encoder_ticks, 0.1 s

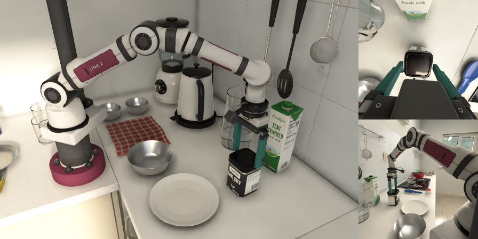R joints -10 54 58 -23 81 -63, 523 95 125, 0 0 -100, 77 -64 0, 80. Camera 555 -565 618, -29 81 -51, 94 34 0
1931,2659,2707,1786,2967,1334,80

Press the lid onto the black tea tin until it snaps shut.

1931,2650,2707,1781,2978,1331,80
